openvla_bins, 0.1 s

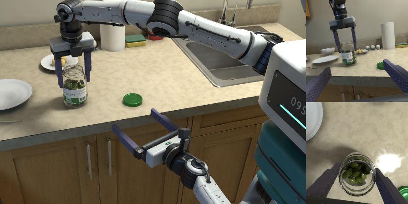R -269 -74 1192, -10 76 64, 87 -25 43, 83. L -52 57 1041, -61 -48 63, 79 -31 52, 128. Camera 722, 5 -82 -57

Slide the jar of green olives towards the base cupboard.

128 128 128 128 128 128 145 128 128 128 128 128 128 255
